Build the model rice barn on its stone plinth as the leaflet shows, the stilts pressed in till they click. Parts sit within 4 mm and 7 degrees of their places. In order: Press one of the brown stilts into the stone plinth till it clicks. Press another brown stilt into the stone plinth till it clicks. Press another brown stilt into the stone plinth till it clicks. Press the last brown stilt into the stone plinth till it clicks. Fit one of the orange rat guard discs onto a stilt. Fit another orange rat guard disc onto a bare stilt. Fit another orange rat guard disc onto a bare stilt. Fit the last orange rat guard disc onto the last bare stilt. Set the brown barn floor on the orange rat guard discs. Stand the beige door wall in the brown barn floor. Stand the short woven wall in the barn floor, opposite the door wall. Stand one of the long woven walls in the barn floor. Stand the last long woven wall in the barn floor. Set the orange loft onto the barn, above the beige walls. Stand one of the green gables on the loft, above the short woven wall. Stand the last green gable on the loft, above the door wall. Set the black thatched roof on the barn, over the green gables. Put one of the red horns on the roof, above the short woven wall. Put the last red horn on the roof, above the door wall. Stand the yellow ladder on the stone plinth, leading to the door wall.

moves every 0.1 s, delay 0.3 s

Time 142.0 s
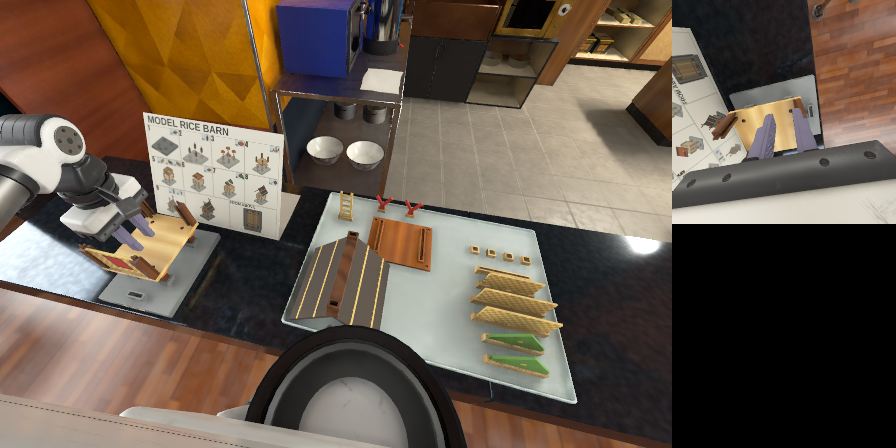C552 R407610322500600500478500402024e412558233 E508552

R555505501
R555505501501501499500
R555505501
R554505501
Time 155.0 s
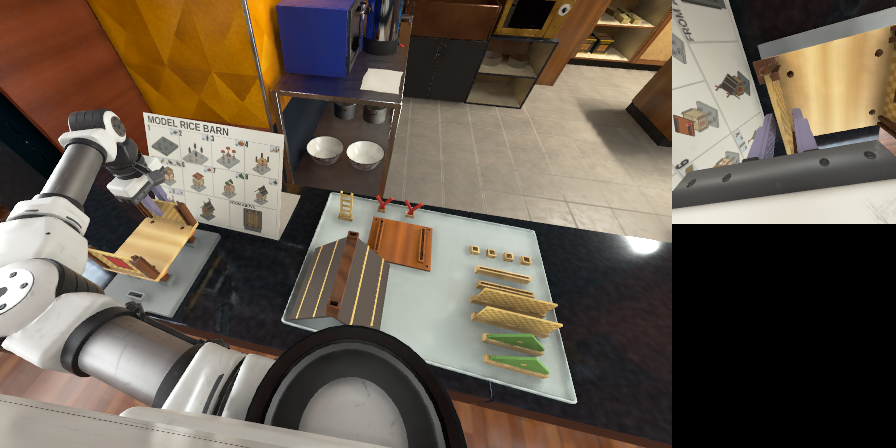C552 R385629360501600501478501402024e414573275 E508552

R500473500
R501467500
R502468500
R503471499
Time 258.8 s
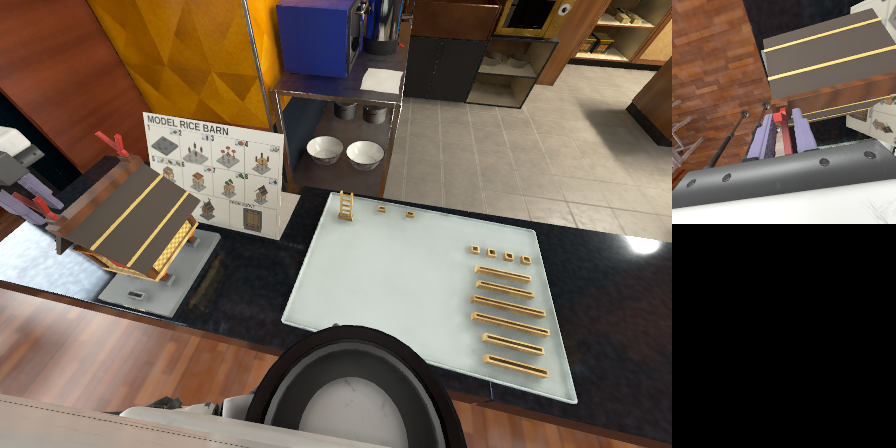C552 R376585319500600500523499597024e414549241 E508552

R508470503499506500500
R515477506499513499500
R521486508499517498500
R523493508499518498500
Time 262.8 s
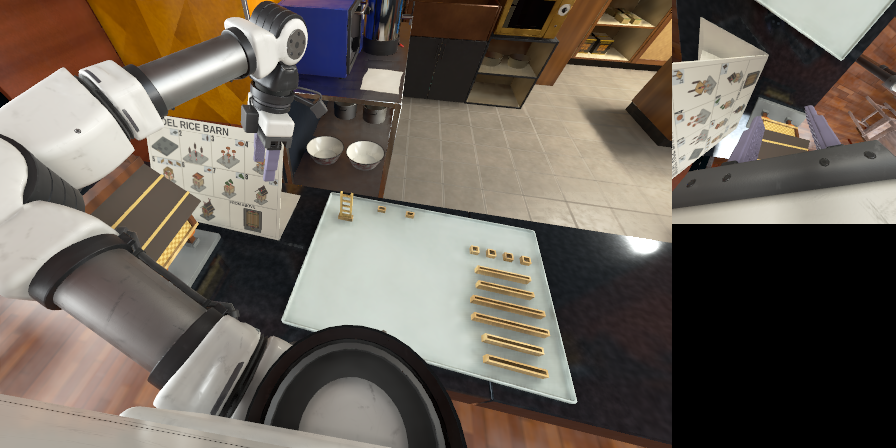C552 R462590352470595488539500408056e428540288 E508552

R522508511500518502500
R523507511500519502500
R523507510500519503500
R522507510500518503500
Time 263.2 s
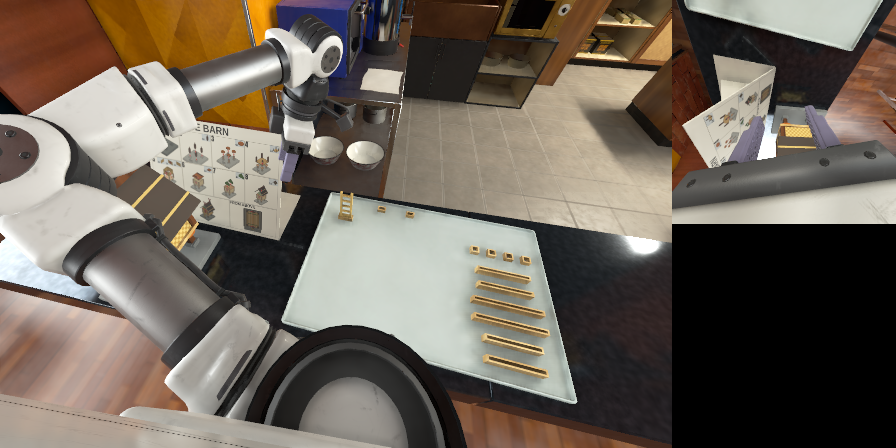C552 R472593357465594496512500401056e431541294 E508552

R523508511500518502500
R523508511501519502500
R523507511501519502500
R523507511501519502500
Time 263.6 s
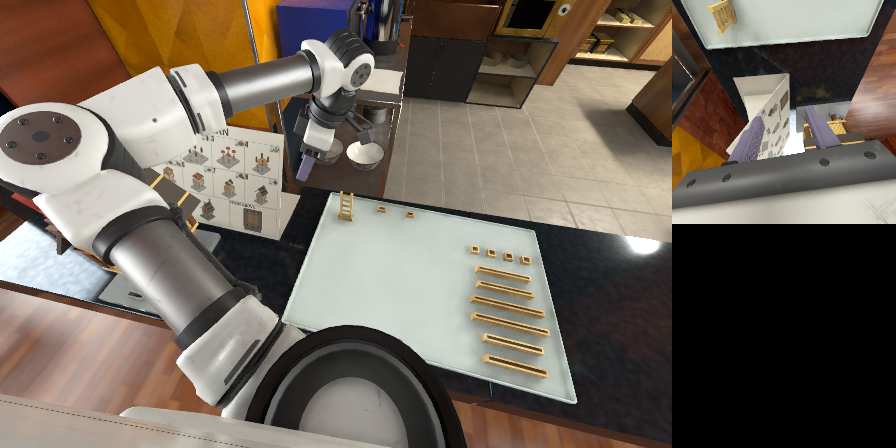C552 R481596361462592506484500401056e436542301 E508552

R523508511501519502500
R523508511501519502500
R524507511501518502500e508508512
R524507510502518502500e507514513
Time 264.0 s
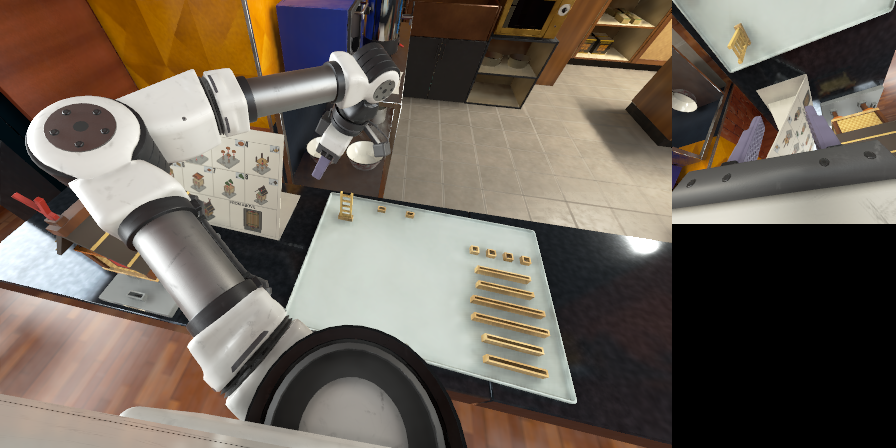C552 R491599366462591518457500410056e439543306 E508552

R524508510502519502500e506513511
R524508511502519501500
R524507511502519501500
R525507511502519501500
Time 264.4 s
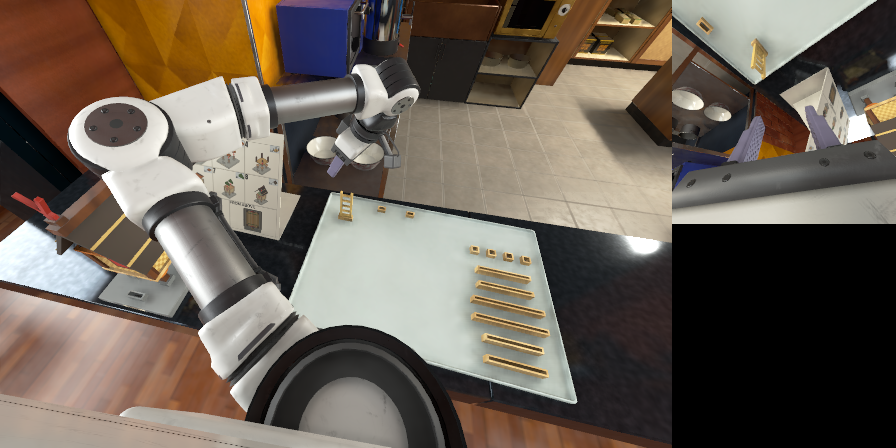C552 R501602371466589530434500425056e443548311 E508552

R525507511502519501500
R524507510502518501500
R524508510502518501500
R525508510503519501500
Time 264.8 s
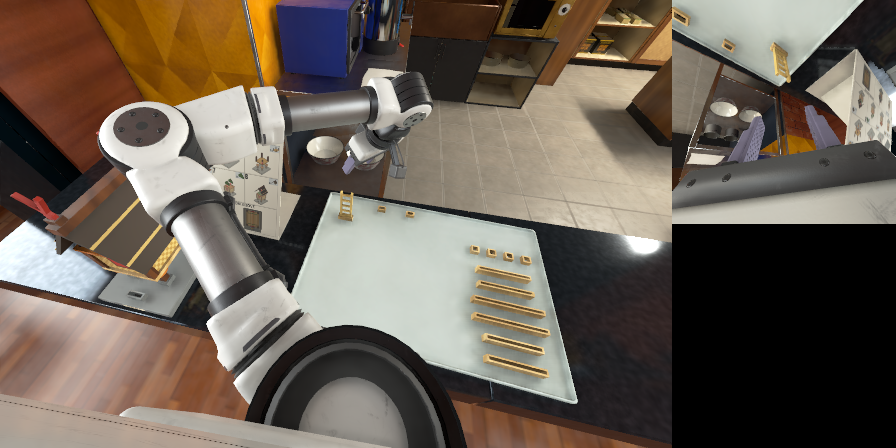C552 R512605376474588541416500446056e446550314 E508552

R526507510503519501500
R525507509502519501500
R525508510502519500500
R525508510503519500500
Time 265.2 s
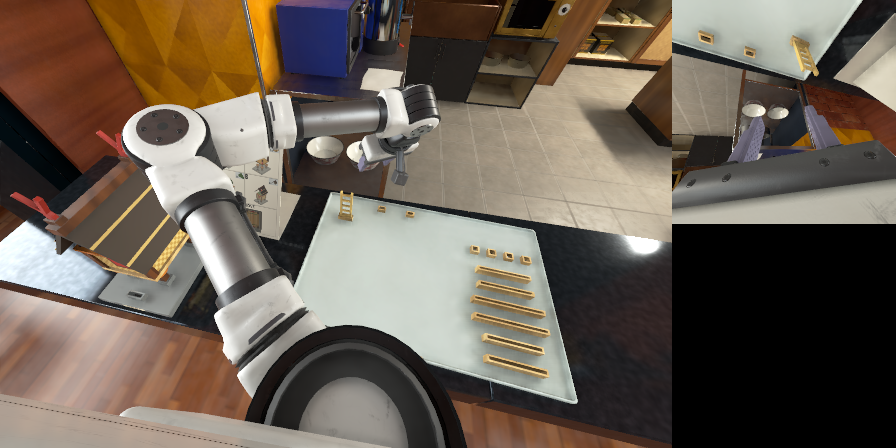C552 R523609380486586549404500472056e448552317 E508552

R525507509503518500500
R525507509503518500500
R518506506502513499500
R508503503
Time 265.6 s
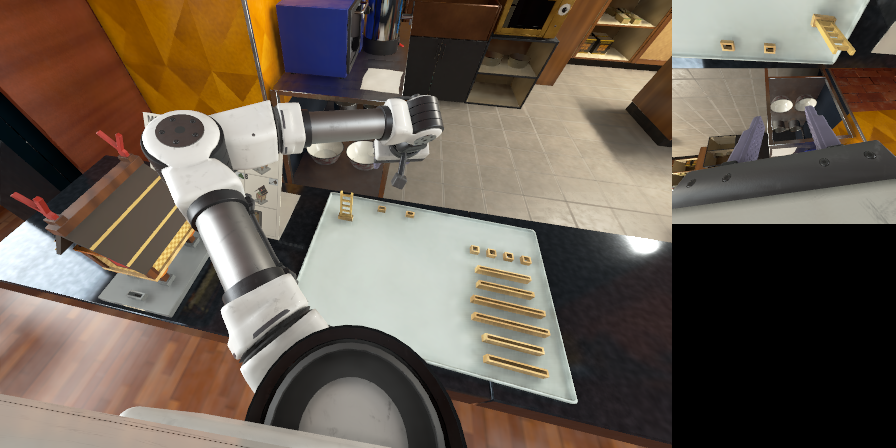C552 R533612384500584554400500499056e451556320 E508552

R501500501500501500500
hold
hold
R507502502500505500500e500507502
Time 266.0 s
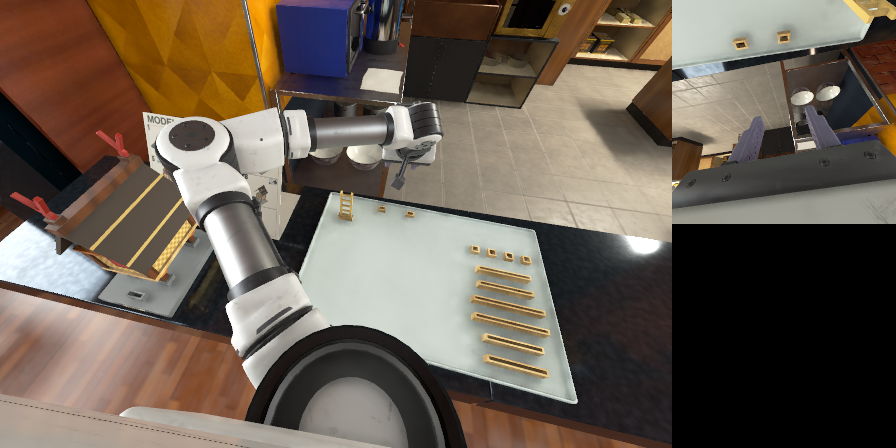C552 R540614387508583556401501514056e451558321 E508552

R518505506501513499500
R525508508502518499500
R526509508503519499500
R526508508503519499500
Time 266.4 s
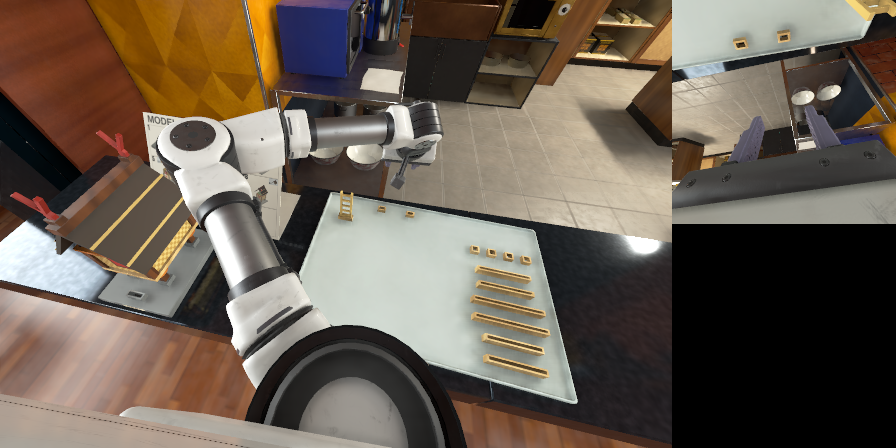C552 R542614387512583555402500520056e452560322 E508552

R525509508502519499500
R523508507502517499500
R520507506502515499500
R513504504502510500500
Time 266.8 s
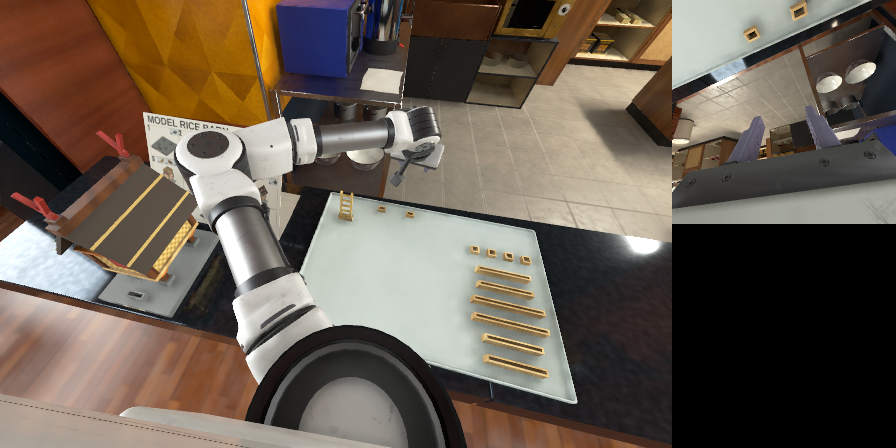C552 R553618391528580553411500546056e455565324 E508552

R505501502501504500500
hold
hold
hold
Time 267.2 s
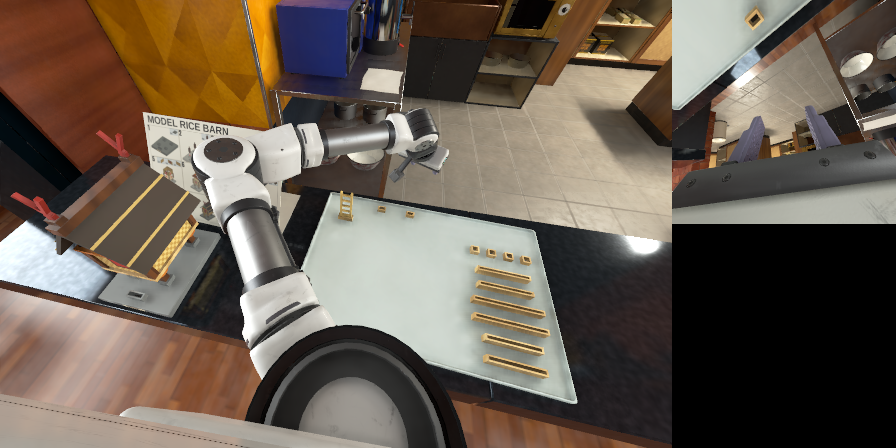C552 R560620393538579549422499562056e457568326 E508552

hold
B497498505
B490491518
B480483534
B472475548
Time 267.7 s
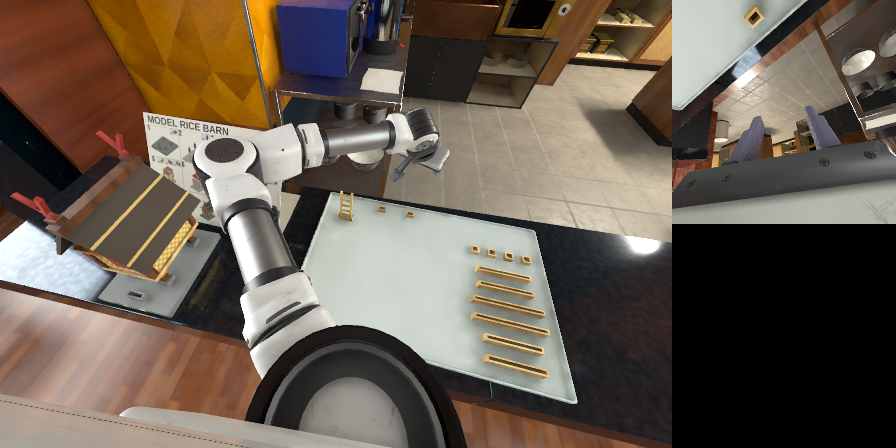C552 R560620393538579548422500562056e457568326 E508552

B467469558
B463465565
B462464568
B463465566
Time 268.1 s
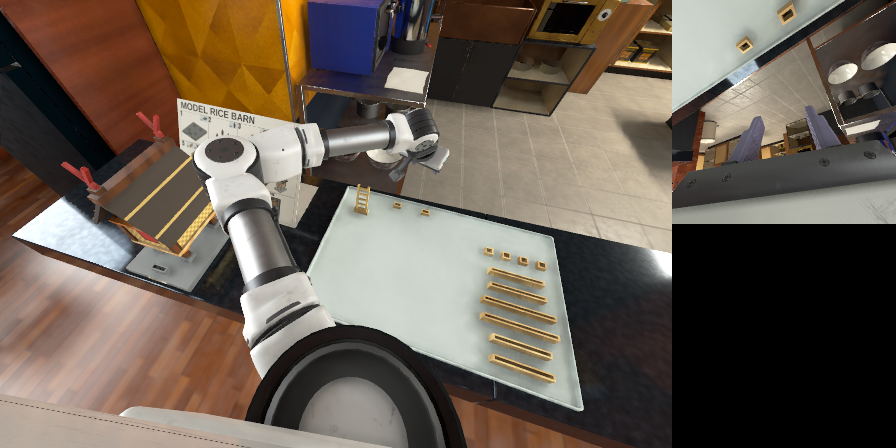C552 R560620393538579548421500562056e457568326 E508552

B467468560
B472474551
B479481538
B488489522
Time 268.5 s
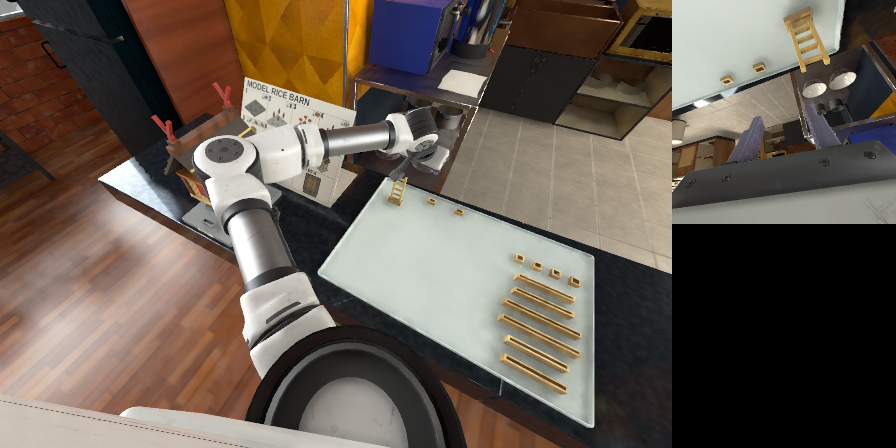C552 R560620393538579549422500562056e457568326 E508552

hold
hold
hold
hold
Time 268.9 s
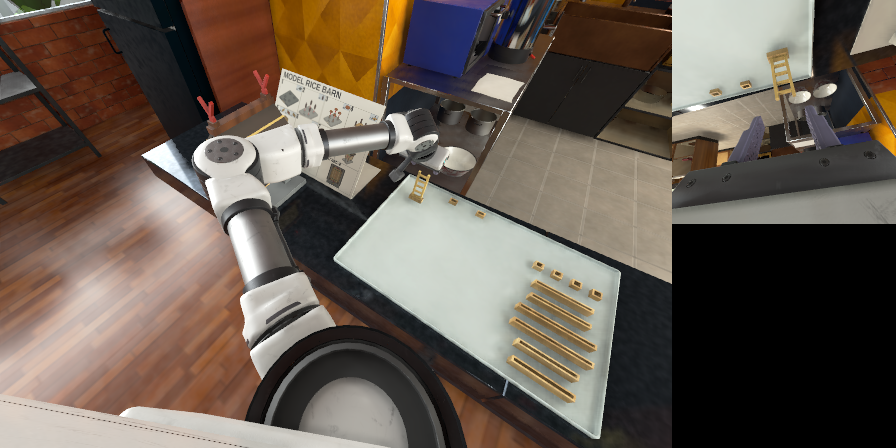C552 R560620393538579549422500562056e457568326 E508552

hold
hold
hold
R497498500
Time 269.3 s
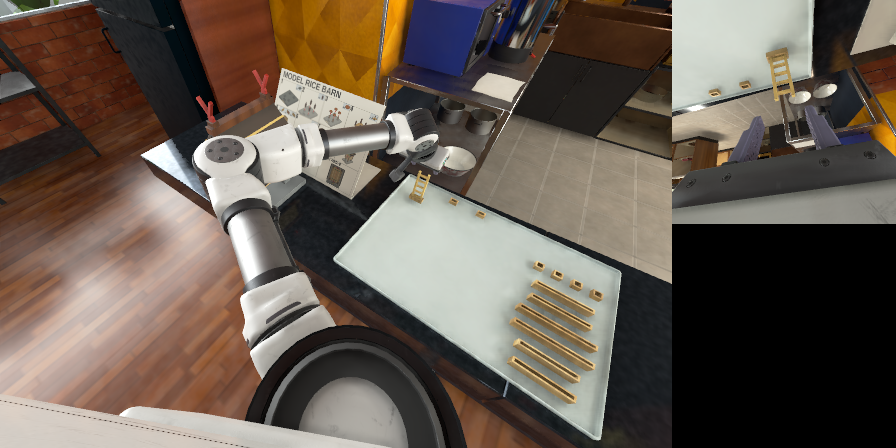C552 R560620393538579548422500562056e457568326 E508552

R494497500500499500500
R495506500
R498517500
R500521500
R500519500
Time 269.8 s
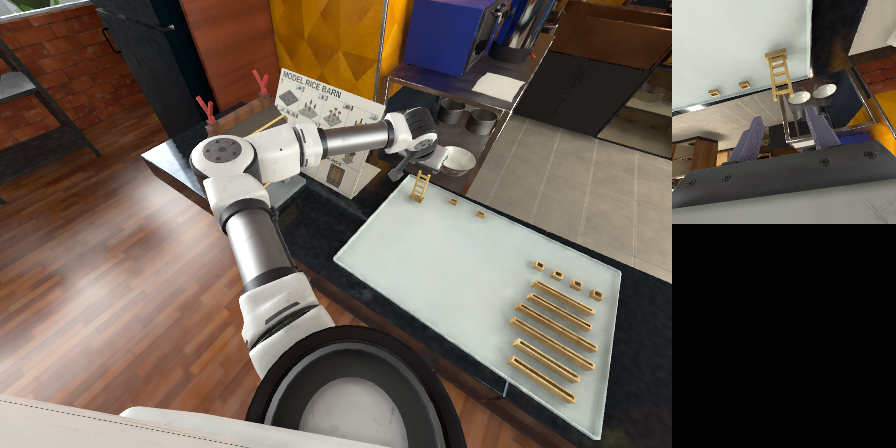C552 R558620393538579549421500561056e456568325 E508552

R500511500
hold
hold
hold
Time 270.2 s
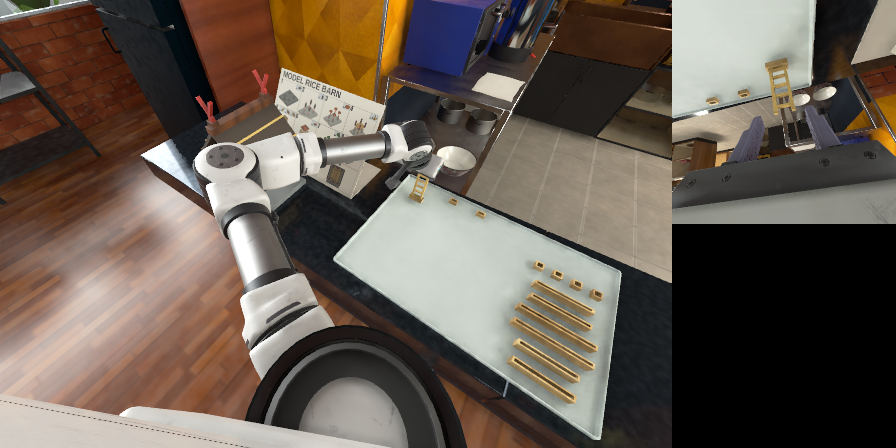C552 R558628393538579549421500561056e456572326 E508552

R505509506
R510518512499500499500
R513524516
R513525516500500500500
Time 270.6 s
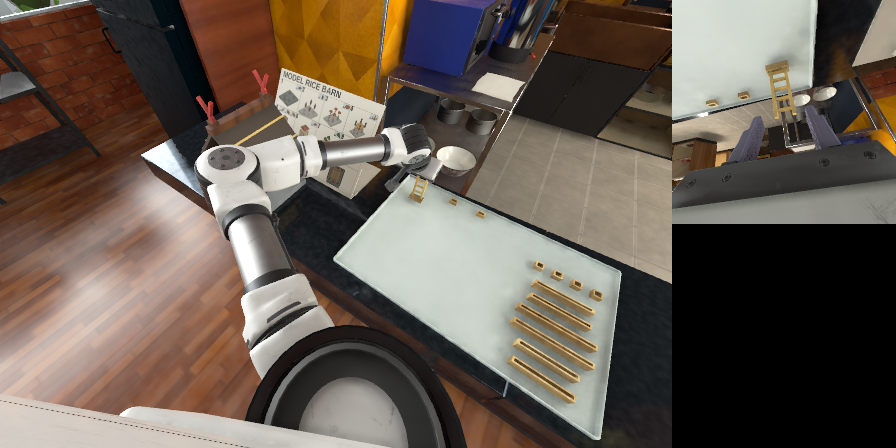C552 R559629394538579549421500561056e457572326 E508552

R510521512
R507514509
R503507505
hold
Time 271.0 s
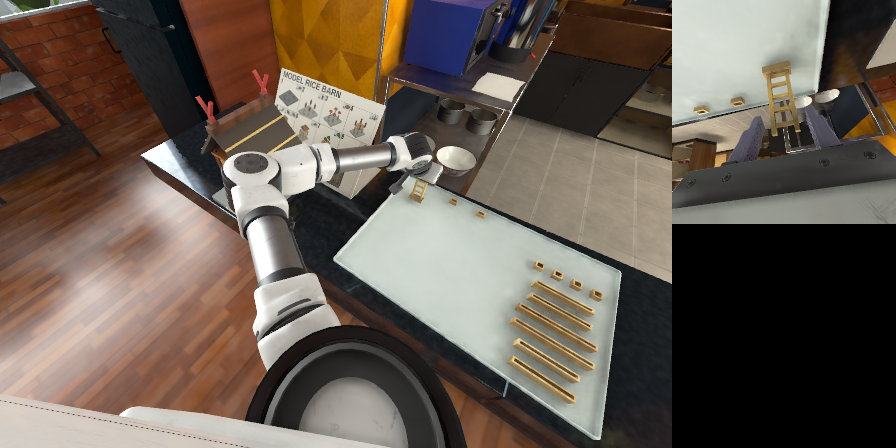C552 R564639400538579548421501561056e464578330 E508552

hold
R500500500500500500460
R500500500500500500460
R500500500500500500460
hold
R500500500500500500460
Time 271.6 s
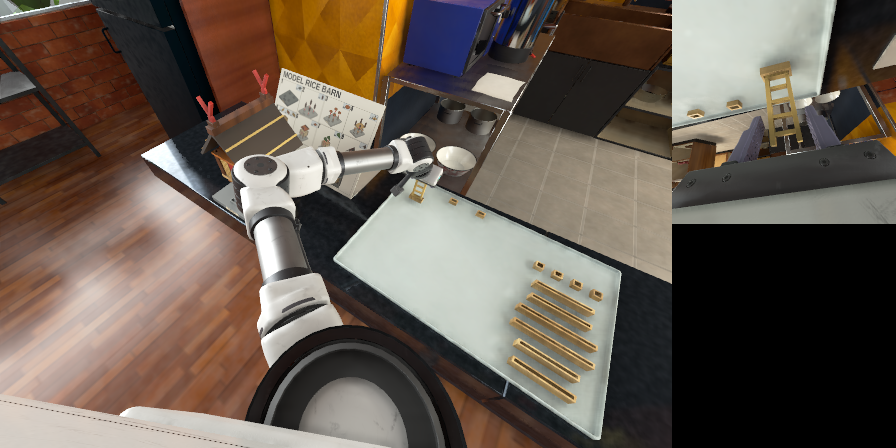C552 R565641402538579548421501561056e465579330 E508552

R500500500500500500490
R500500500500500500490
R500500500500500500490
hold
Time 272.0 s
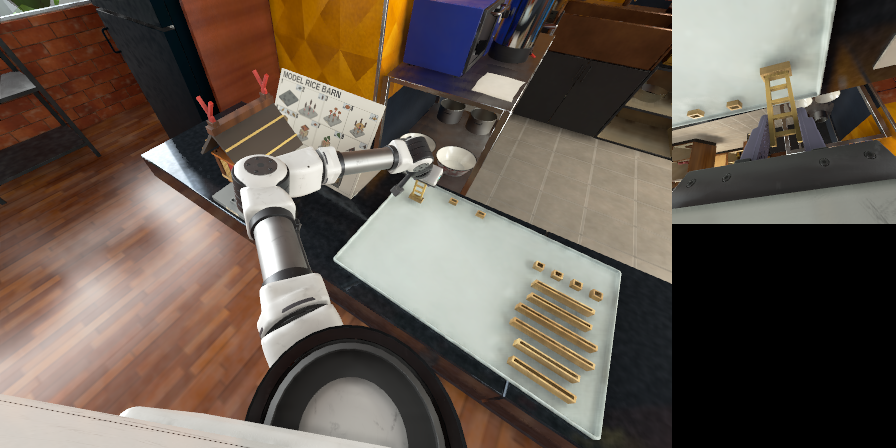C552 R565641402538579548421501561035e465579330 E508552

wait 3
R500491500
R499482500500499500500
R494474500500494500500
R488471501500490500500
R483474502500486500500
R480481501500483500500e494491497
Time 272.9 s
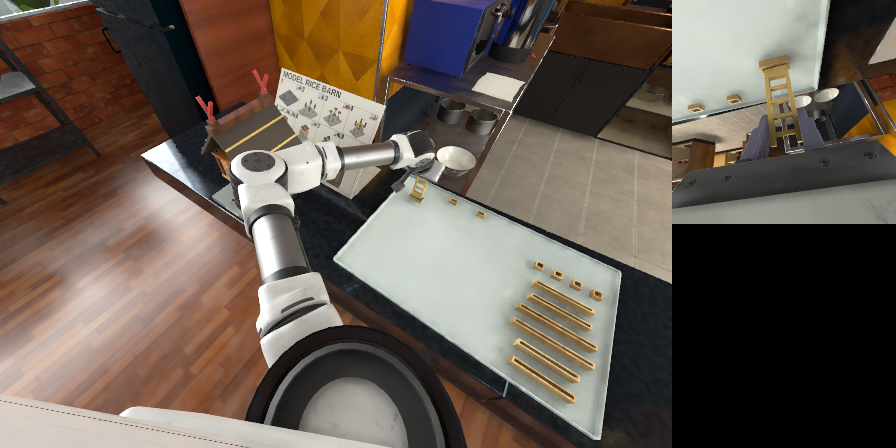C552 R564635402536579549419501558035e464576330 E508552

R479486501500481500500e497492498
R479489502500481500500e497492498
R479489501500481500500
R478488500500481500500
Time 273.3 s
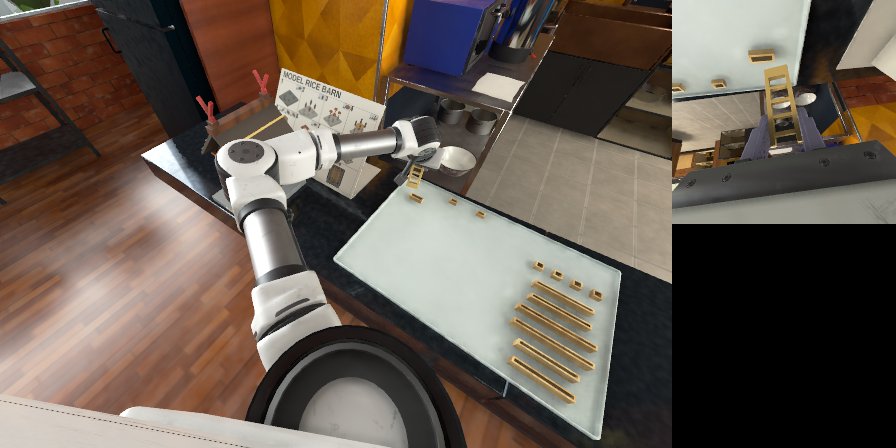C552 R556625402524579557407501538035e462570329 E508552

R478489500500481500500
R478488500500481500500
R479488499500481500500
R479489498500482500500
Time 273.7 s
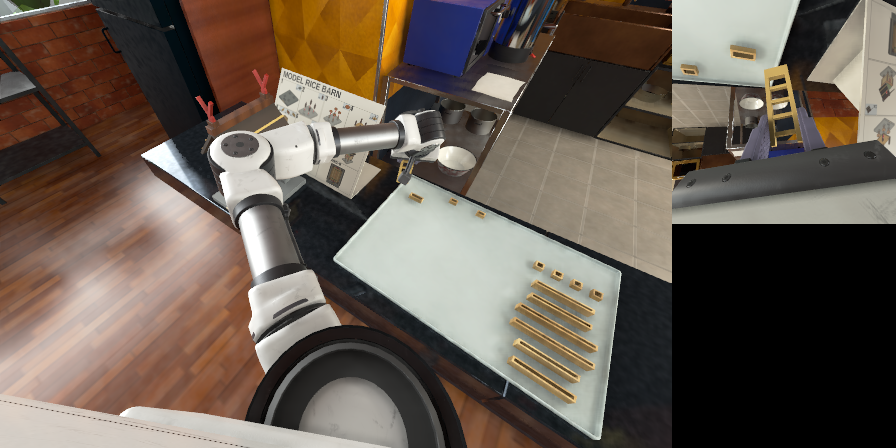C552 R546621402507579561401501510035e461566328 E508552

R478489498500482501500
R478489498500481500500
R478490497500481500500
R478490497500481500500
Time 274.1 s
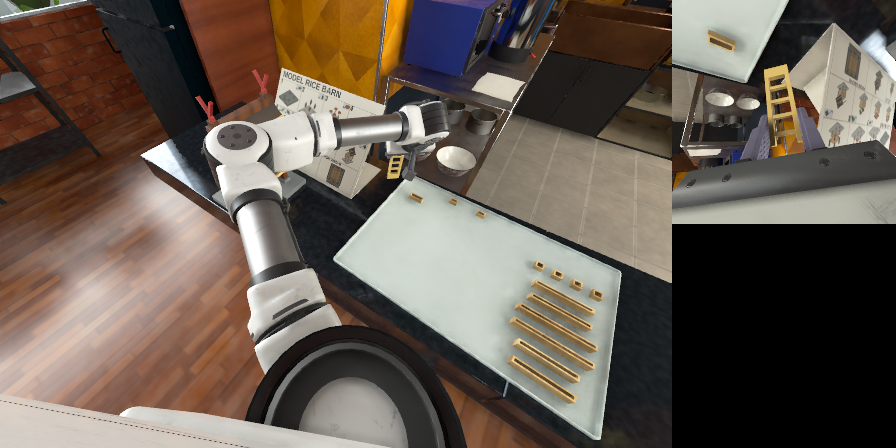C552 R537616402490579561402501483035e462562328 E508552

R479489497500481500500
R479489496500481500500
R479489495500481500500e503498501
R479489495500481500500
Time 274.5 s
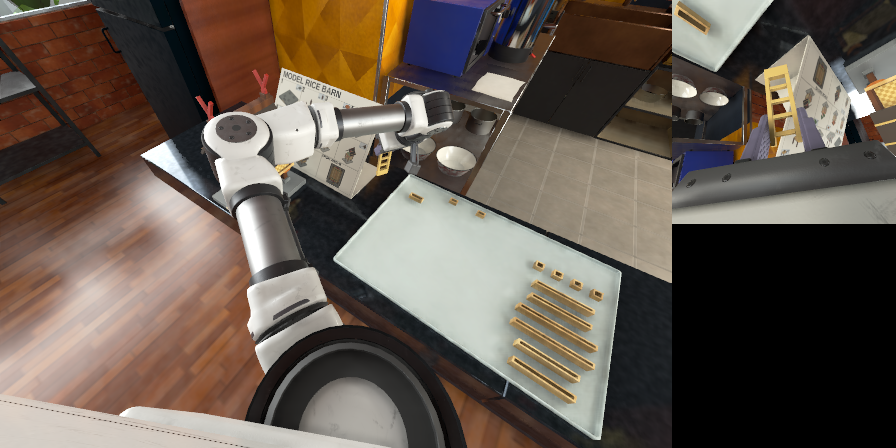C552 R528611400474579555410501456035e463559328 E508552

R479490495500481501500
R480490495500482501500
R480490494500482500500e504485498
R480489493500481500500e505481497
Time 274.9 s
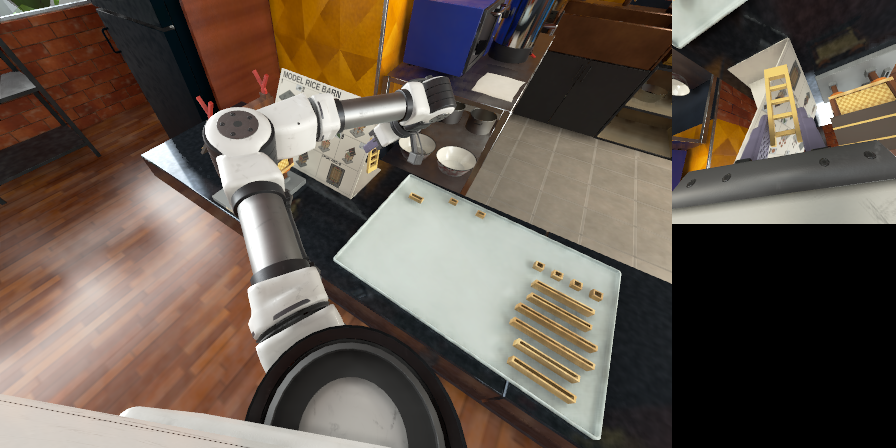C552 R519607398459579546426501432035e464557328 E508552

R480489493500481500500e504487498
R481490494500481500500e505487498
R481490494500481500500e506483497
R482489493500481500500
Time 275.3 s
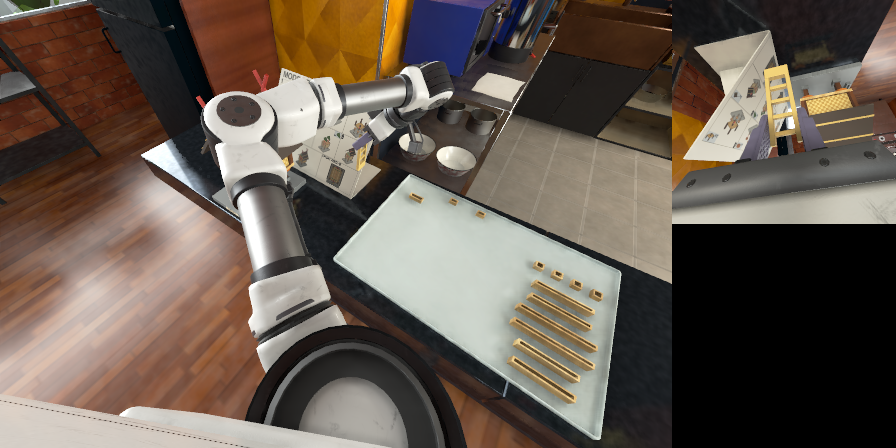C552 R510602395448579533448501415035e466552327 E508552

R482490492500481500500
R482491492500482500500
R482490493500482500500e503489497
R482490493500481500500e504486496
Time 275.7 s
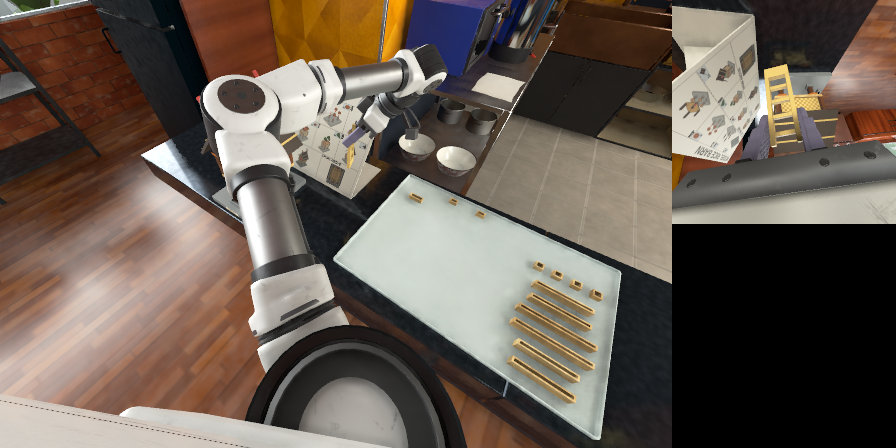C552 R502598392441579517474501403035e467547326 E508552

R483489492500481500500e503490497
R484491492500481500500e501495498
R484491492500481500500e503491497
R485491492500482500500e505486495
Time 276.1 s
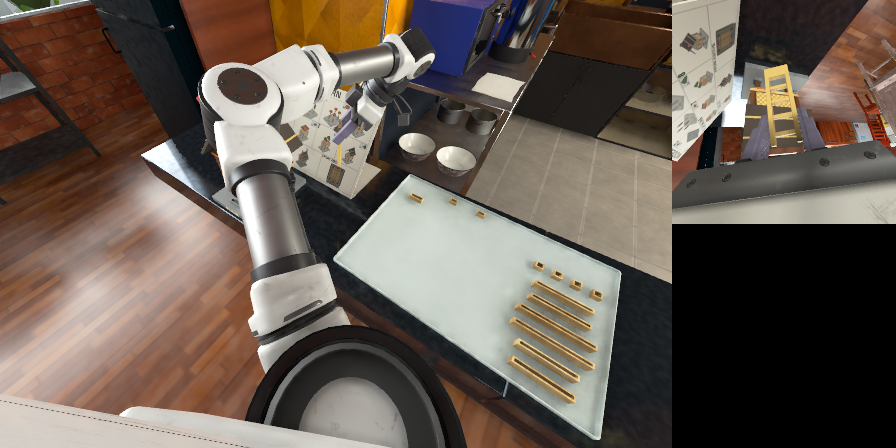C552 R495594389438579500501501400035e468543325 E508552

R485490492500482500500e506484495
R486490492500481500500e507485495
R486490492500481500500e507485495
R486491493500482500500e507487495
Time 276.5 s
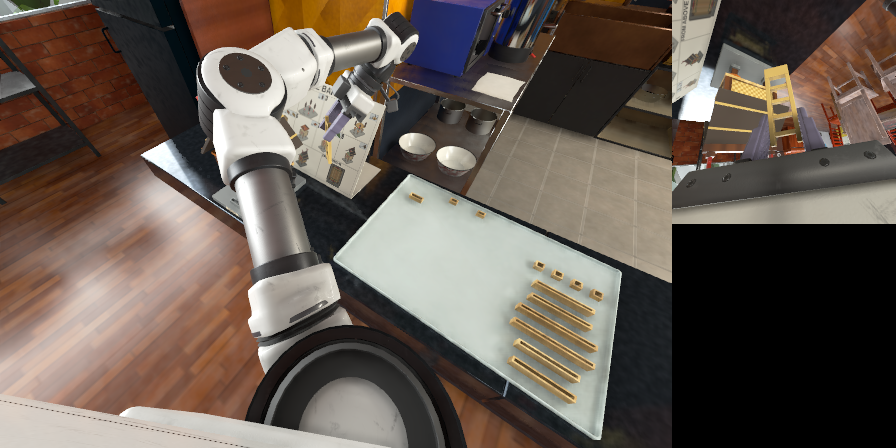C552 R488590386441579483529501404035e470538323 E508552

R486491493500482500500e508487495
R487492493500481500500e508490496
R490494495501484499500e505492497
R494498498
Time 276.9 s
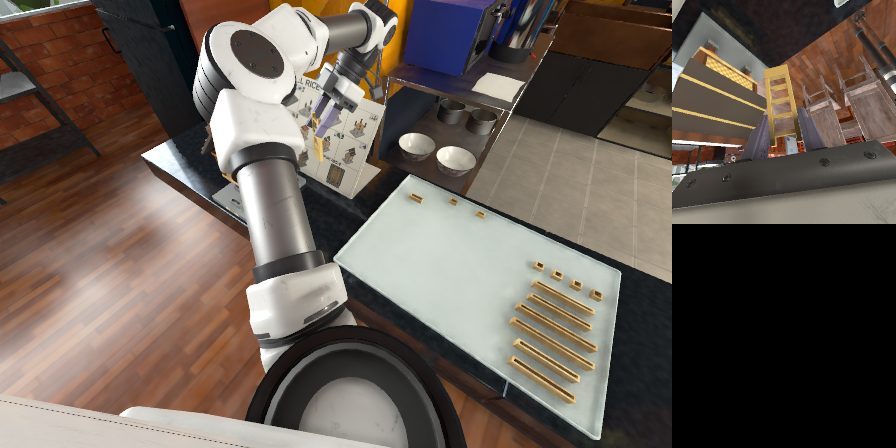C552 R482586382448579467554500416035e473532321 E508552

R498500500500498500500
hold
R500500500
hold
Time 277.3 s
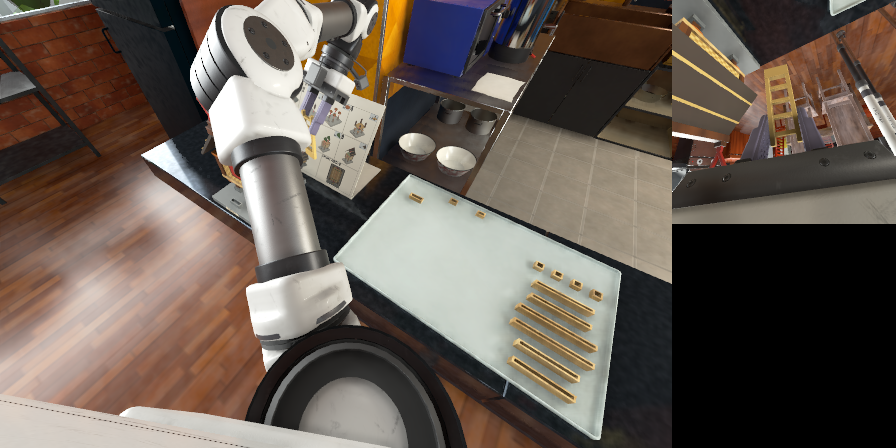C552 R479585381454579460566501425035e475530321 E508552

hold
hold
R501503498504495497500
R501507495507489493500
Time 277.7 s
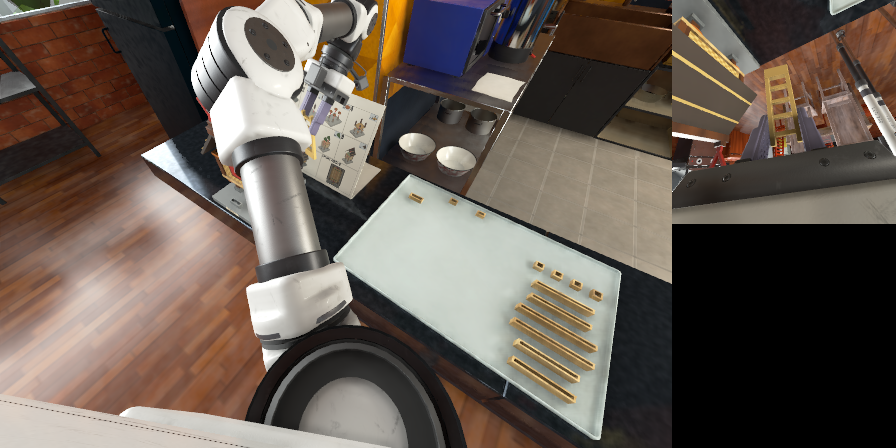C552 R479585381454579460566500425035e475530321 E508552

R500508494509486492500e476499489
R500508494509486492500e474500488
R500508494509486493500e475499487
R499508494509485493500e475499486
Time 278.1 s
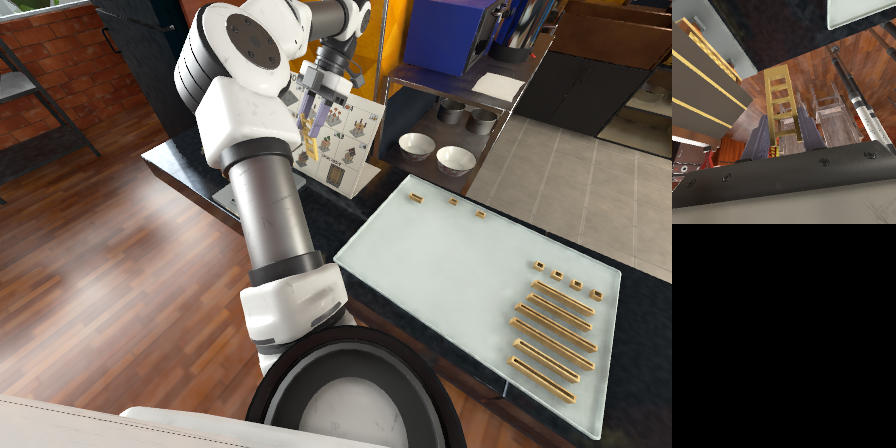C552 R480587379465585462575502434035e469529318 E508552

R498509494509484494500e472504486
R498509495509484495500e470510487
R498509495508484496500e469515488
R497509494508483496500e469518488
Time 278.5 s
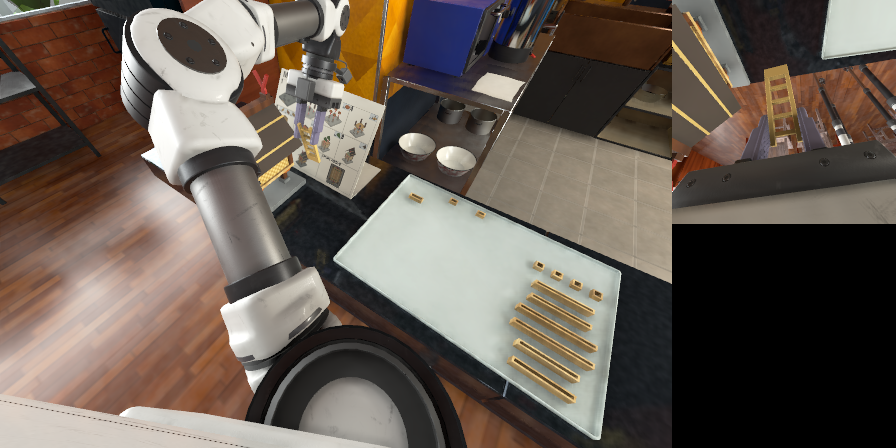C552 R479590377481593468588502452035e457530312 E508552

R496510494507483497500e471519488
R496509494506483498500e476515487
R496509494505482498500e480510487
R495509493504482498500e480514488
